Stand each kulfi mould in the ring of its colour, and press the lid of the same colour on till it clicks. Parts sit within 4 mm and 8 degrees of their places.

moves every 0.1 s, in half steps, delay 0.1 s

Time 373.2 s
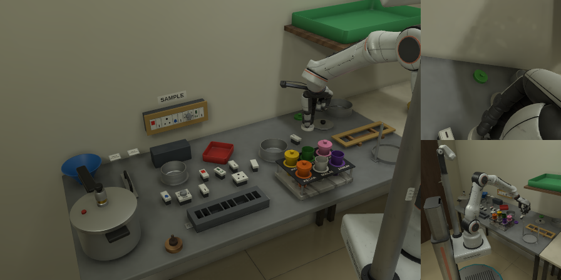C531 R586685578500600502530498595002t522554676i533576677m509580678r486558580l469559573e618575462

R498454397
R498454394r499502499
R498456397
R498458397
R498458397
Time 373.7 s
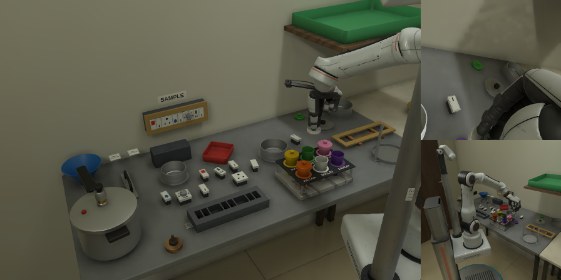C531 R585673551500600502530498595002t521554676i533576677m509580678r485561579l469559572e629569437

R498458394
R496464395
R496476395
R497506399
R498534415
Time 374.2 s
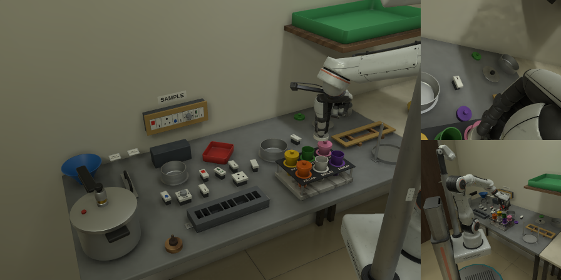C531 R583664523499600503530498595002t521554676i533576677m509580678r485561579l469559572e645571417

R498546448
R500542479
R502526496
hold
hold
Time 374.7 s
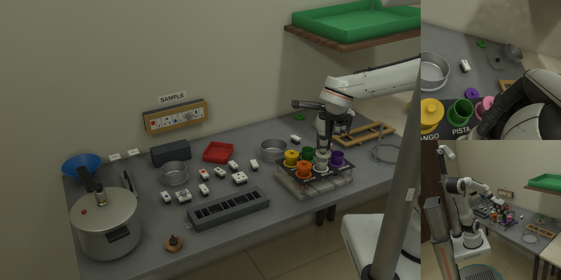C531 R583673513500600501530499595002t521554676i533576677m509580678r485561579l469559572e650572415

hold
R497504497
R496510496
R497514497
R500514500
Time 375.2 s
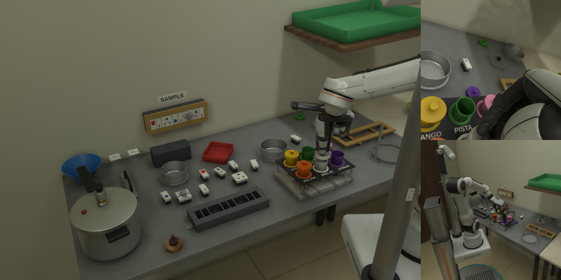C531 R582675512500600500530500595002t521554676i533576677m509580678r485561579l469559572e649572416

R503518500
R503522500
R501524499
R501526499
R501526499t499510497i499497499m499493497
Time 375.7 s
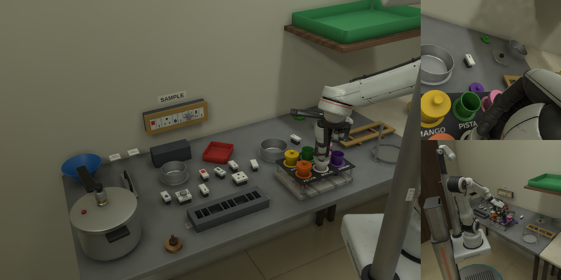C531 R582680512499600500530500595002t521554676i533576677m509580678r485561579l469559572e648571417

R504534499499500499500
R504536499t501510497i499496499m500495498
R506534497
R506524497
R506510497
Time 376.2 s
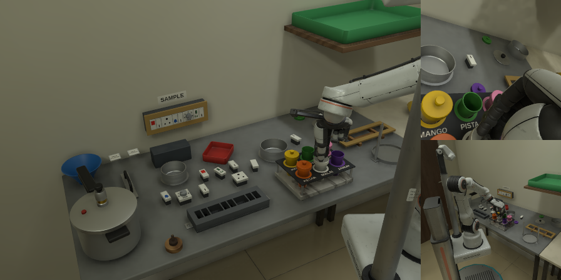C531 R581680512499600500529500596002t521554676i533575677m509580677r485561579l469559572e647571418

R506488497
R504468499
R501458501
R500466500
R501482499
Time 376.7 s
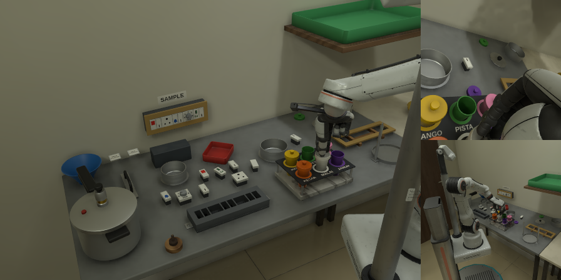C531 R582674512500600500530500595002t522555676i533576677m509580678r485561579l469559572e649572416

hold
hold
hold
R500514503
R500530503t500507498i499497499m500496498
R501534501t500502499i500499499m500498499
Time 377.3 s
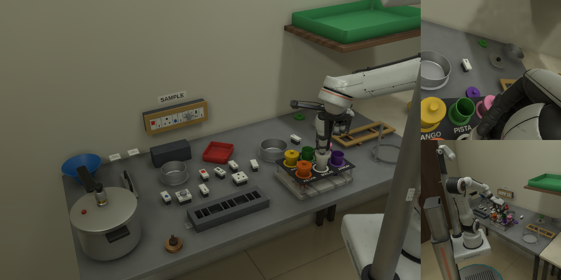C531 R582674512500600500530500595002t522555676i533576677m509580678r485561579l469559572e649572416

R501530501t500499500i500501500m500501500l500500501
R501516501t500499500i500502500m500501500l500500501
Rt500499500i500502500m500502500l501500500
Rt500498500i500503500m500503500l501500500
Rt500494500i500507500m500505500r500499502l501499501
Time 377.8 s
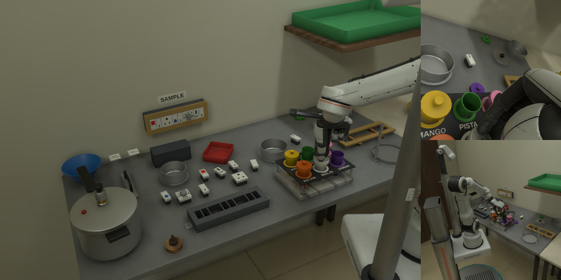C531 R582680513500600500530500595006t522553676i533578677m509582678r485561579l468559573e647571418

Rt500493500i500508500r500500505l500499502
Ri500505501m500502500r500499506l501497508
R503486500t500499500i500502501r501495506l501498505
R501470501r501496506
R502448517r500499507l501500502
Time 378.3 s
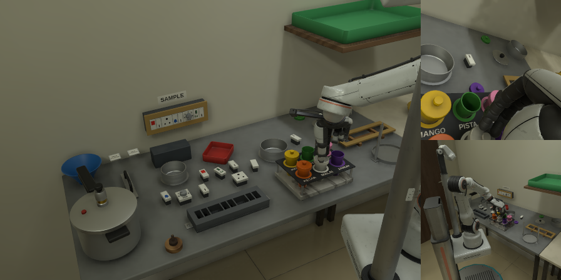C531 R582679513500600500530500595019t521546676i533586678m509587678r486558586l469556579e647571418

R501432540
R503448568500502500500r500500503l500500502
R506476592500506500500r500500501l500500502
R507502605500508500500r500500501l500500502
R505516604501508499500l501500502
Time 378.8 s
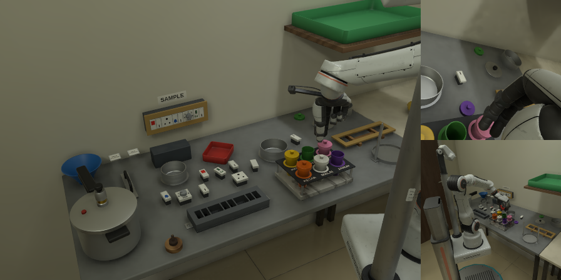C531 R582667526500600499532501595018t521546676i533586678m509587678r486557593l469556582e642570420

R507524602503508500500l501500502
R507528602504508502500l501499502
R507528602503506500500
R505528604504506499500
R505528604504508499500
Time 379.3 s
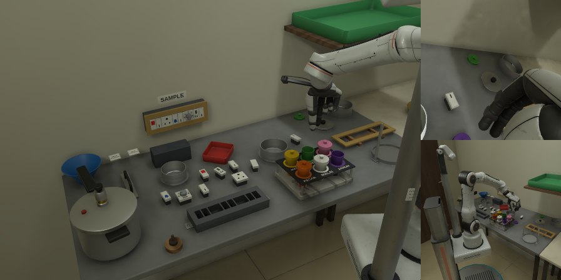C531 R584673554500600498538502593018t521547676i533586678m509587678r486557594l470555585e626569440

R505528601506508500500
R507526599504506502500
R507526602503506500500
R507528602503506500500
R505528601506506500500
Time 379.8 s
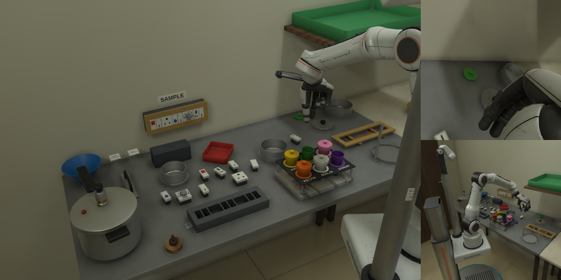C531 R586680582500600498544502590018t521547676i533586678m509587678r486557594l470555585e616576464

R505528601506506500500
R505526601503508500500
R505528601503508500500
R505526601504506502500
R506526598504506502500
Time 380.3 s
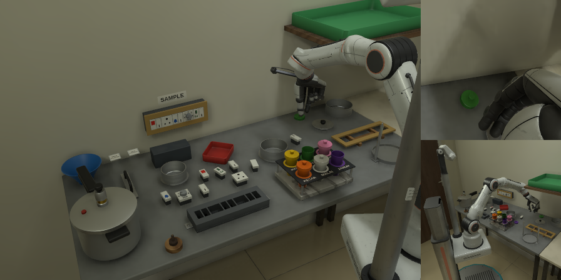C531 R588689613500600498550501587018t521547676i533586678m509587678r486557594l470555585e610596491

R504526594504506499500
R504522575504504499500
R501514551
R500504524504502502500
hold
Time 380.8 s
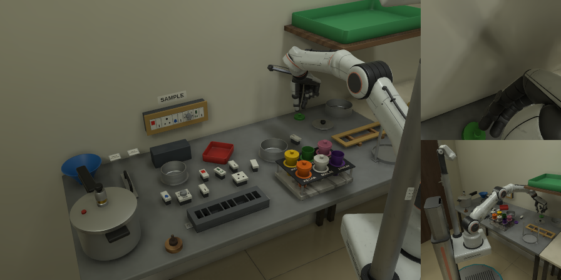C531 R589694632500600499553501585018t521547676i533586678m509587678r486557594l470555585e607614504

hold
R501498499
hold
R506506503
R508516509
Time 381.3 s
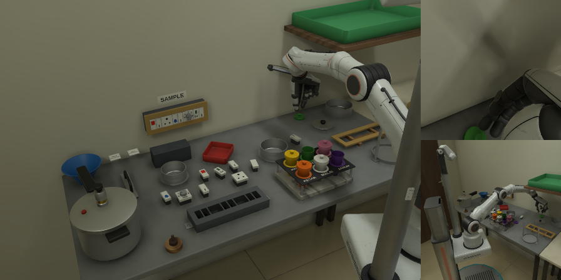C531 R589694633500600500553500585018t521547676i533586678m509587678r486557594l470555585e607615505

R511532512
R512542513i500498500m500499500
R510538508t500504500i500495500m500495500
R504524502i500494500
R501510499i500494500m500495500
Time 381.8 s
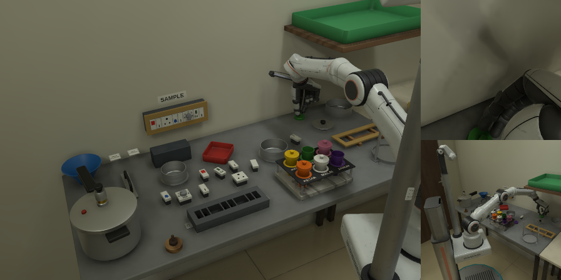C531 R591704637500600500553500585013t522549676i533582678m509583678r486557594l470555585e608621508

Rt500503500i500494499m500495500
Rt500498500i500494500m500495500
Rt500499500i500497500m500499500
Rt500504499i500499499m500499499r500500499l500500499
Rt501510497i499499498m500498498r500500496l500500496
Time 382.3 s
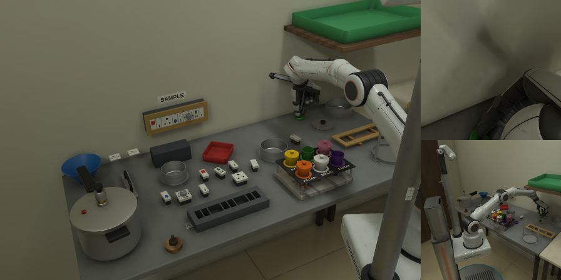C531 R591704637500600500553500585007t522549676i534575678m509579678r486557594l470555585e608621508

Rt501512497i499498499m499496498l501501496
Ri499497499r500500496l501501496
R502498496t500508498i499496499r500500496l501501496
R502486493t500508498m500494498r500500496
R499470487t500506498m500495498r500501496l500501497
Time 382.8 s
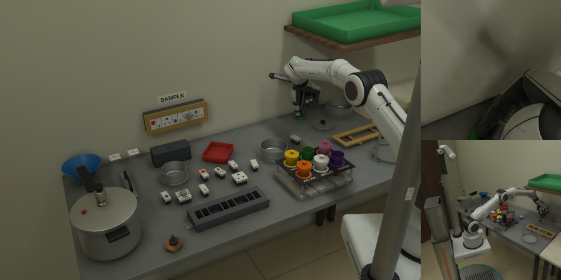C531 R591704636500600500553500585003t522553676i533574677m508579678r486557588l470557578e608620508

R496456460t500505498i500498499m500496498r500501496l500501497
R492452429r500501496l500501497
R490454406r499501496l500501497
R488460395t500507498r499501497
R486466393t500508498i499497499m500495498r499502498l500501498
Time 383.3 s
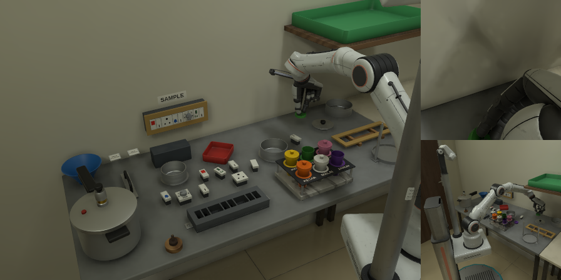C531 R589695623500600501553499585003t522552676i533574677m509579677r486558582l469558574e609603497

R486468393t500509498
R486470393r500502499
R488470392r500502499
R488468392m500494498
R486468393
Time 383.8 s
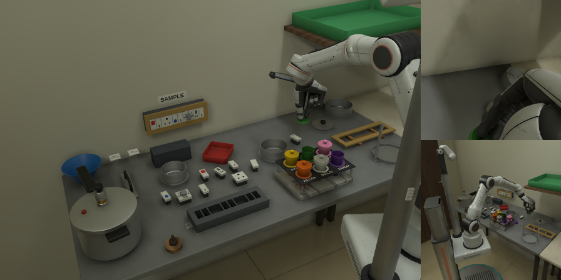C531 R584686592500600502553499585002t522553676i533574677m509579678r486561579l469559572e612580471

R486468393
R486470393
R486470390
R486468393
R486468393
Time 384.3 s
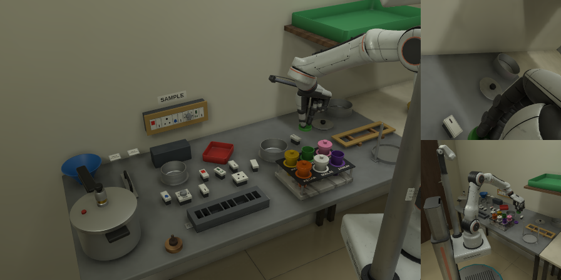C531 R580678566500600502553499585002t522553676i533574677m509579678r486561579l469559572e618573453

R486472393496500498500
R486476393
R486482396
R490494417
R494508446
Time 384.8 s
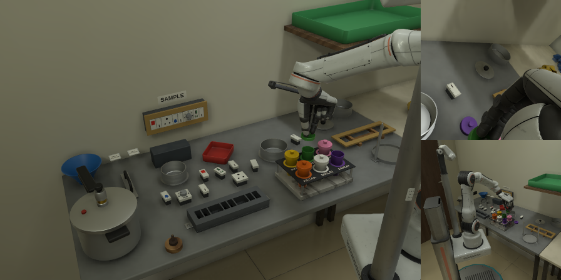C531 R576672537500600502553498585002t522553676i533574677m509579678r486561579l469559572e628569435

R497512473
hold
Rt499509497m499493497
hold
hold
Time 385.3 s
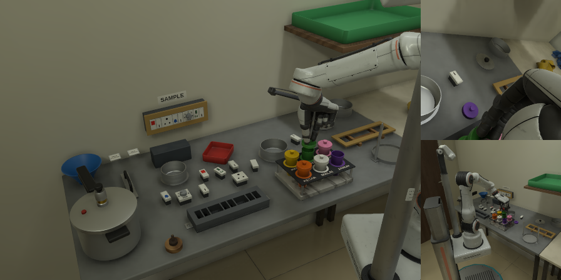C531 R574673530500600501553499585002t522553676i533574677m509579678r486561579l469559572e630569433

R501506499
R500516497
R500524497
R501524499
R503524500
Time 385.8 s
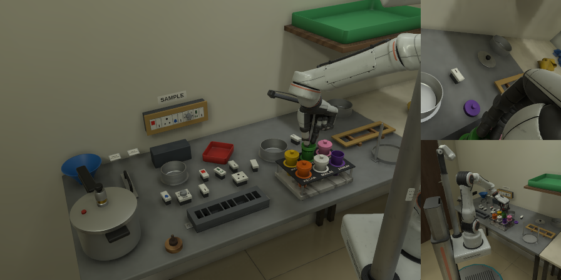C531 R574677529500600500553500585002t521553676i533574677m509579678r486561579l469559572e628569434

R503526500
R503526500
R503532497500502500500
R504534496t501510497m500495498
hold
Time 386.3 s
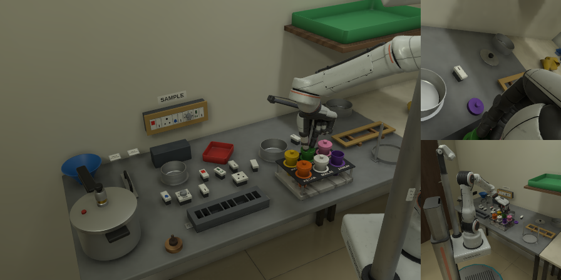C531 R574680530500600501553500585002t521552676i533573677m508577677r486561579l469559572e627569435

R506526497
R506514497
R506494497
R504472499
R501458499
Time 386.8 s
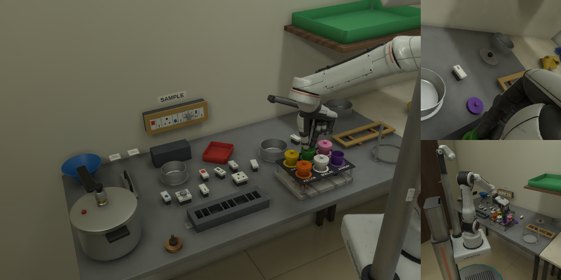C531 R574680529500600500554500584002t522553676i533573677m509579678r486561579l469559572e628569435

R501462499
R500478500
R500490500
R501498499
hold
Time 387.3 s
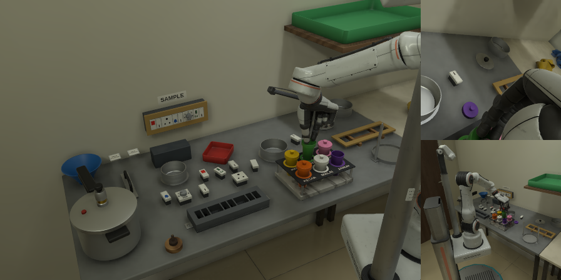C531 R574673529500600500554500584002t522553676i533574677m509579678r486561579l469559572e630569433

hold
hold
R503514500
R504528502t500507498m500495498
R504534502t500502500i500499500m500498500
R503526500t500499500i500501500m500501500
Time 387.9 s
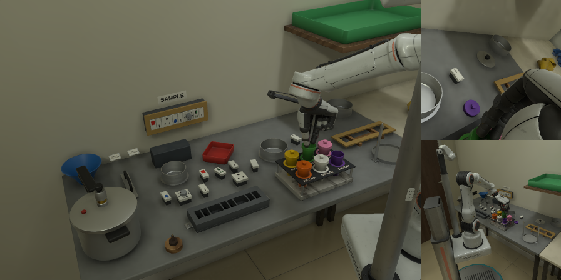C531 R574678530500600500554500584003t522552676i533574677m509579678r486561579l469559572e628569434

R503516500t500499500i500502500m500501500
Rt500498500i500502500m500502500
Rt500498500i500503500m500503500
Rt500495500i500507500m500506500r500499502l500499502
Rt500494500i500510500m500506499
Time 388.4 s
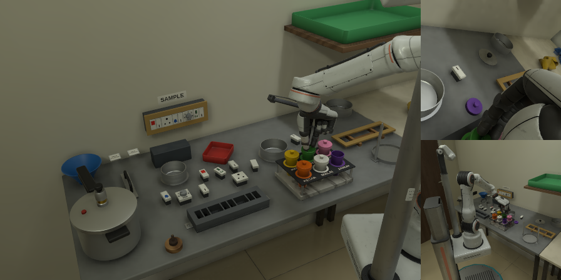C531 R575680530500600500554500584010t522549676i533578677m509583678r486560580l469559573e628569435

R501498499i500507501m500504500r500497508l501497507
R501488499t500499500i500504501m500501500r500498506l501498505
R503474500t500502501l502497505
R508462515r500500503l501498504
R517456533
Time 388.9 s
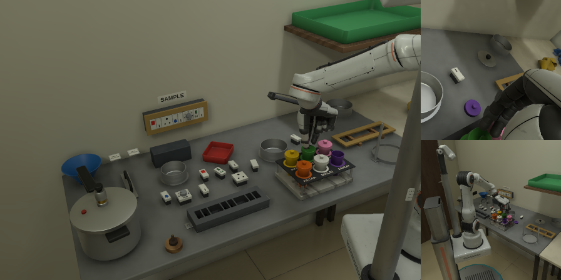C531 R575676530500600500554500584019t522546677i533586678m509587678r486558587l470555580e629569434

R526482555r500500503l501500502
R532522568r500500503l501501502
R534548572r500500503
R532556571r500500503l500501502
R529564558
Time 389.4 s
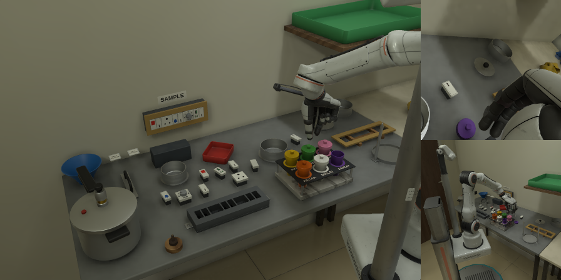C531 R582679547500600499554501584018t522547677i533586678m509586678r486558592l470555584e625569440

R522570542
R513560523
R507542507
R503522500
hold
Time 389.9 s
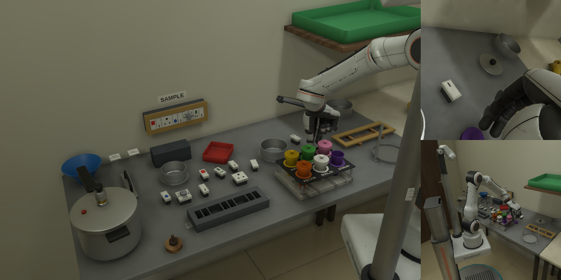C531 R586694555500600499554500584018t522547677i533586678m509586678r486558594l470555585e619572451

hold
hold
R504508504
R508520509
R508536512
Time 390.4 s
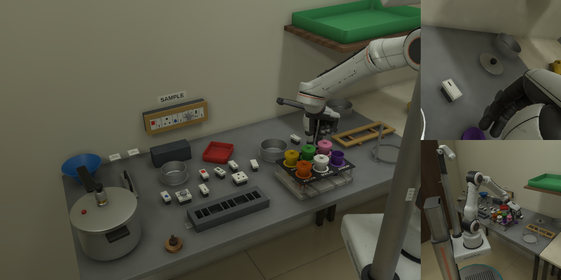C531 R586696556500600500554500584018t522547677i533586678m509586678r486558594l470555585e618572452

R508542512t500504499i500498500m500498500
R505536506501498501500t500506499i500496500m500495500
R503522500i500495500
R501508499t500503500i500495500m500495500
R501502499t500502500i500495500m500495500
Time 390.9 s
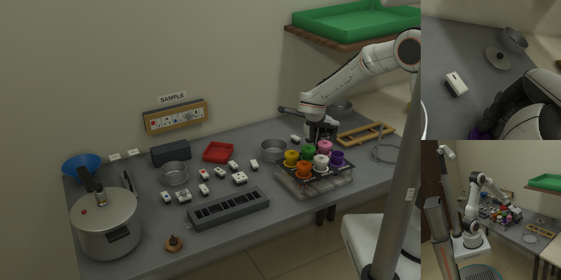C531 R587704558500600500553500585008t522552676i533581678m509582678r486558594l470555585e616574458

Rt500498500i500495500m500501500
Ri500495500m500501500
Rt500502499i500499499m500498499
Rt500508499i500499499m500495499r500500498l500500498
Rt501512497i499498499m500494498r500500496l501500496
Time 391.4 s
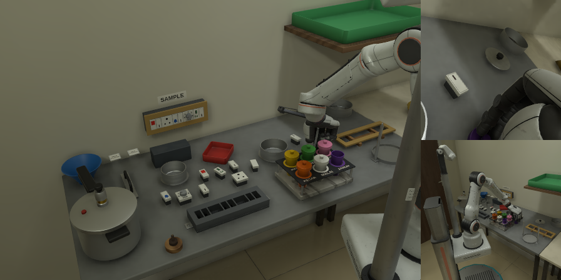C531 R587704558500600501553500585006t522551676i534576678m509580678r486558594l470555585e615574458

Rt501512497i499497499r500500496l501501496
R503498500i499496499m499494498r500500496l501501496
R501484499i499496498r500500496l501501496
R503462497m499493497r500500496
R503430497r500501496l500501497
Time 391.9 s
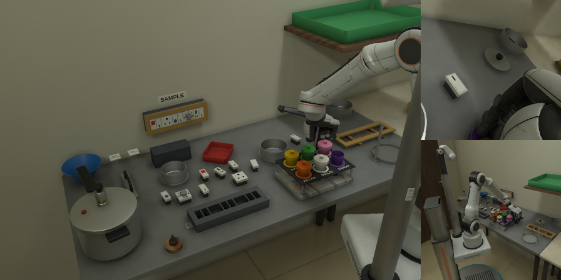C531 R587701558500600501553500585002t522554676i533576677m508579678r486558586l470557577e617574456

R503406494r499501496l500501497
R502390493
R505388487t500510497r499501496l500501497
R508392482497500500500
R510398472
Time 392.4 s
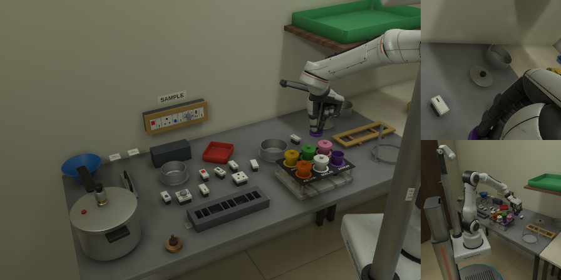C531 R588676556500600501553499585002t522554676i533576677m508579678r486559581l469558573e623570445

R515416448i500497499m500494497r500502499l500501499
R523446425
R529492411
R532532408
R531550407
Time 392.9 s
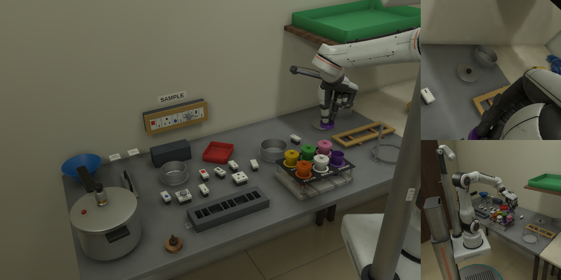C531 R593663538500600501553499585002t522554676i534575677m508579678r486560580l469560572e635569427

R528548412
R524538432
R516524455
R508512479
R503504494
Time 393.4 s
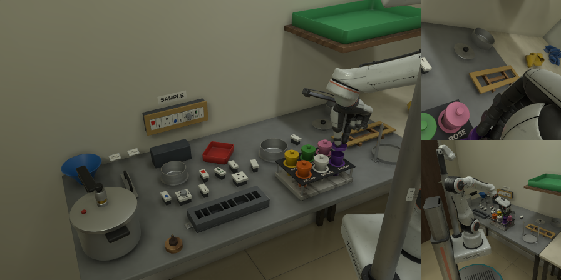C531 R598672521499600501553499585002t522554676i534575677m508579678r486560580l469560572e646571414

hold
hold
R497508497
R496514496
R499516496
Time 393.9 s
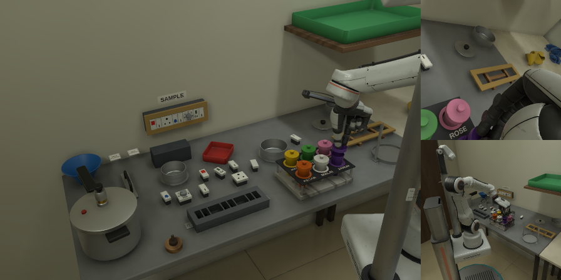C531 R598674520500600500553500585002t522554676i534575677m508579678r486560580l469560572e646571414

R500514497
R500516500
R501522501
R503526500t499509497i499498500m500493497
R503528497
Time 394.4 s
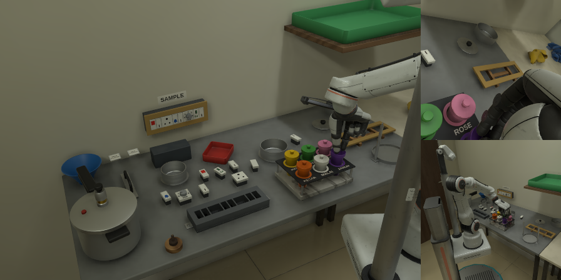C531 R597678520499600500553500585002t522555676i534576677m509580678r486560580l469560572e644570416

R504540499t500509497i499496499m500494497
R501536499
R504536496
hold
R506524497
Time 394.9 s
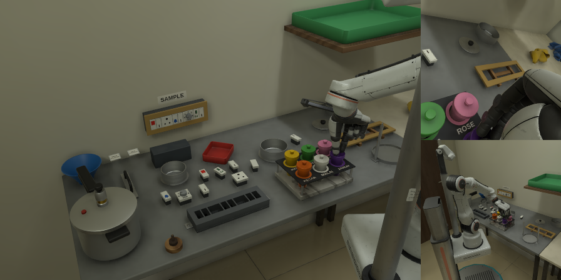C531 R597680520499600501553500585002t522553676i533574677m509578677r486560580l469560572e643570417

R506512497
R503490497
R503468497
R500458500
R501468499
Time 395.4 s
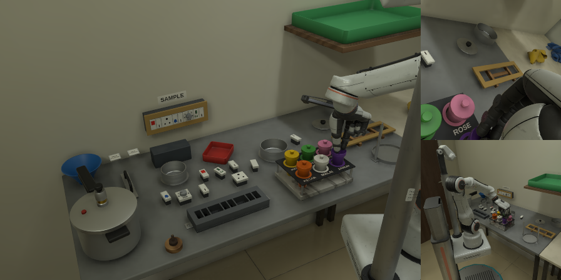C531 R598676520499600500553500585002t522554676i533575677m509579677r486560580l469560572e645571416

R501484501
R501494501
hold
hold
R503514500
R503528500t500507498i499498499m500495498
